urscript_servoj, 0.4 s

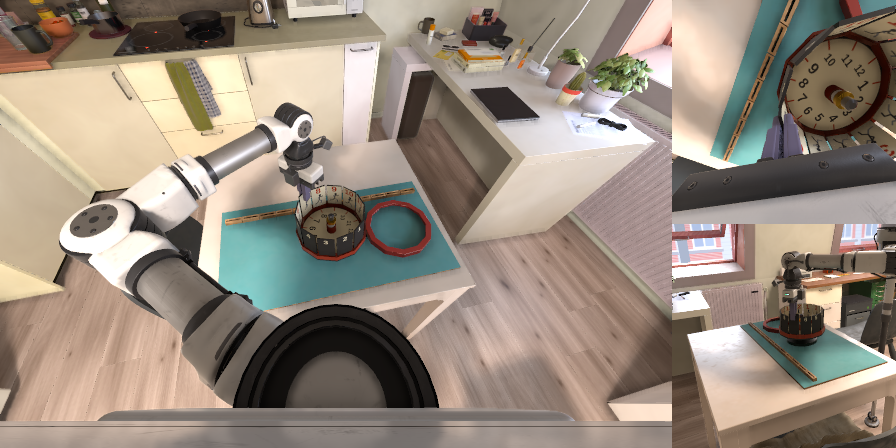R joints -64 91 90 106 89 89 -7, 719 88 901, 0 0 -100, -59 -81 0, 3. Torso joints 639. Base. Head 0 54. Camera 242 0 1421, 59 0 -81, 0 -100 0
servoj([-1.1129, 1.5878, 1.5723, 1.8579, 1.5527, 1.5618, -0.1135])
rq_move(249)
set_torso([0.639])
set_base([0.000, 0.000, 0.0000])
set_head([-0.0001, 0.9455])

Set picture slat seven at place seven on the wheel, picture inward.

servoj([-1.1105, 1.5718, 1.5953, 1.8539, 1.5723, 1.5461, -0.1120])
rq_move(255)
